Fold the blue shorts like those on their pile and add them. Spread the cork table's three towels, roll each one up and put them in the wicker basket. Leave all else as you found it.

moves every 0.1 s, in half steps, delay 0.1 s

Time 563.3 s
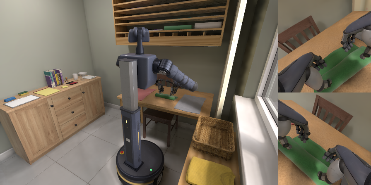C523 R594675640478598503534505594040t515519624i521575625m504574625r487575622l473577609e615614538 L567675657514597483436496423040t515481624i521426625m504425625r487425622l473423609e467604660

R481496475521500487500t500500501i500499500m500499500 L479496475521502489500t500499500i500501500
R476500469527500485500t500500501 L476500469527500485500t500497500i500501500m500501500e469526488
R480506469529500485500t500499500 L480506469527500483500t500493499i500503500m500501500
R485522473529500485500 L485522475527500483500t500501500i500500501
R487534481529500485500 L489534481529500485500i500499500
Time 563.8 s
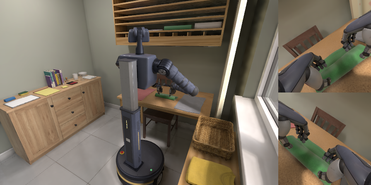C523 R590676634490596524533480592038t515521625i521573625m504573625r487574622l473576609e613620525 L562676651526596503437520425032t515475624i521428625m504427625r487426622l473424609e461610657

R491538488527500485500 L493538486527500485500
R496534494525500485500 L496534492525500485500
R498526496519500489500 L498526496519500489500
R500518498512500493500 L500518498512500493500
R502510500506500496500 L500510500506500496500
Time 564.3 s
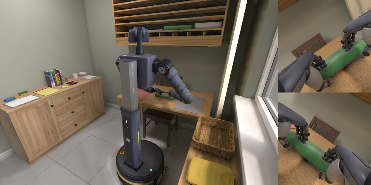C523 R589683632501589545529457585038t515521624i521574625m504573625r487574622l473576609e599632514 L562684649538590524441543432037t515479624i521427625m504427625r487426622l473424609e458621648

L500504502
hold
hold
R502500504512500493500t500504500i500495500m500496500r500496500l500497500 L500500504512500493500t500497500i500503500m500503500r500504500l500503500e504504496
R504502506521500489500t500505500m500495500r500495500l500496500 L502502506521500489500t500496500i500504500m500504500r500505500l500504500
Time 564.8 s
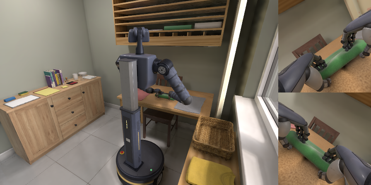C523 R589684633503588547528454584037t515521624i521573625m504573625r487574622l473576609e597634513 L562684650539588526441546433037t515479624i521427625m504427625r487426622l473424609e458622647

R502504504523500487500t500505500i500495500m500495500r500495500l500496500e421540482 L500504504523500487500i500504500m500504500r500505500l500504500
R502502504519500489500t500504500i500494500m500495500r500495500l500495500 L500502504517500489500t500497500i500504500m500504500r500505500l500504500
R502498506502500500500t500504500m500495500r500495500l500495500 L502498506500500500500t500497500i500504500m500504500r500505500l500504500
R506494508483502511500t500504500i500494500m500495500r500495500l500495500 L504494508483500511500i500504500m500504500r500505500l500505500
R510492507473502515500t500505500i500494500m500495500r500495500l500495500 L505490512475500515500t500497500i500504500m500504500r500505500l500505500
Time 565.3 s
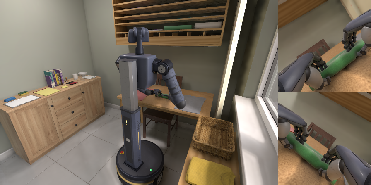C523 R590683634508582557525443578023t515528625i521565626m504565625r487565622l473568609e584640510 L562684651544582535444556439026t515474624i521433625m504433625r487435622l473431609e459625645

R508494504469500516500t500505500i500494500m500495500r500495500l500495500 L504490510471500515500t500497500i500504500m500504500r500505500l500505500
R506494504469500516500t499505500i500493500m500494500r500495500l500495500 L502490508471500515500t500496500i500505500m500504500r500505500l500505500e508468530
R506494506471500515500t499506499i500492499m500494499r500495500l500494500 L502492508473500517500t499496500i500505500m500504500r500505500l500506500
R506494506471500517500t499508499i500491499m500493499r500495500l500494500 L502494508473500517500t499495500i500506500m500505500r500506500l500506500
R506496504471500517500t500506499i500491499m500493499r500494500l500494500 L502496508471500517500t499495500i500506500m500505500r500506500l500506500
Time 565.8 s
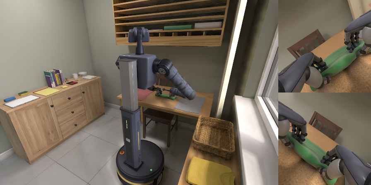C523 R591682635495594533532470590014t515530625i521558626m504559626r487558622l472560609e607626521 L563682653531594512438529427019t516472625i521438626m504438625r487442622l472439609e460617652

R504496504471500515500t500503499i500491498r500494500l500494500e538452546 L502496506471500517500t499494500i500507500m500506500r500506499l500506500
R504496502473500515500i500490498m500498499r500494499l500494500 L500496506475500515500t499492499i500508499m500506499r500507499l500506500
R504498502482500509500t500512497i499493497m500497498r500492499l500494500 L500496504484500509500t499496499i500510499m500507499r500507499l500506500
Rt500517496i499493497m500497498 Li500510498m500507499l500505500
Rt501520495i498492497m500496498 Li499504498m500507499
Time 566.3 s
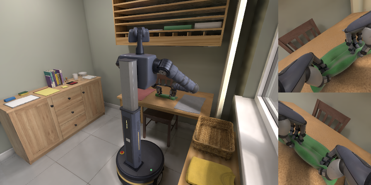C523 R591682636484598513534494594011t516529626i522553626m504556625r487550622l472551610e615616531 L563682653520598492436507424013t516472626i522444627m504444626r487450622l472449610e463610657

R502500498500500500500i499491497 Lm500508499
Lt499493499i499503499m500506499
Lt499489497i499508498m501503497
Lt499483496i499511497m501504496
Lt500481495i499512496m501506496
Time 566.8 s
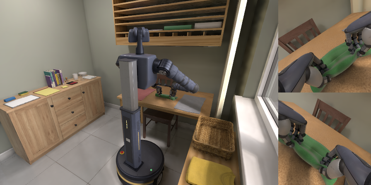C523 R591682635483598513534494594008t516531626i522553626m504555625r487548622l472549610e615616532 L563681653520598492436506424011t517472625i521446626m504447627r487452622l472451610e463610657

Rt500517495 L496502500
hold
R504498502496500502500 L498498504496500504500
R508488506488500507500 L503490510488500509500
R513482513481500511500 L507482516483500511500e519464519
R515480517479500511500 L509480522481498513500
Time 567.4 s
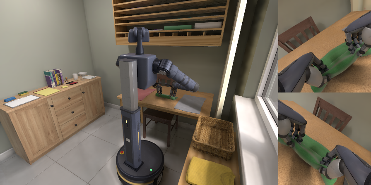C523 R592680636480598507534500594008t516532625i522553626m504555625r487548622l472549610e616614534 L564680654516598486435499424009t517470625i521446626m504447626r487452622l472451610e464608658

R515480521479500511500 L511482525479498513500
R517484523479500511500 L511486527479500513500
R519488527481500511500 L513490529481500513500
R521494529481502511500 L516494531481500513500
R521498529479502511500 L516498533481500513500
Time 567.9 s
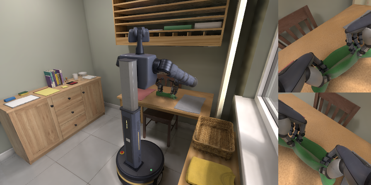C523 R596676641469594488533523592007t516532625i522553626m504555625r487547622l472549610e617607546 L567676659505594467437477426008t517470625i521447626m504448626r487452622l472451610e471600661

R522500531479500511500 L516502533481500513500m500505498
R519504529479500511500 L516506533479500513500
R519508527479500511500 L514510531479500513500
R519512525482500509500 L511512527483500511500
R515514521486500507500 L511514523488500509500
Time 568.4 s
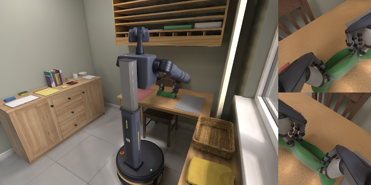C523 R600676648458586470529544585007t515533625i522553626m504555625r487547622l472549610e610604563 L572676666495586449440456433008t517470625i521447626m504448626r487452622l472451610e483598659

R513516517492500502500 L507518520492500506500
R511518511t501516495 L505518514
R506516506 L503516510
hold
R502504500500500500500
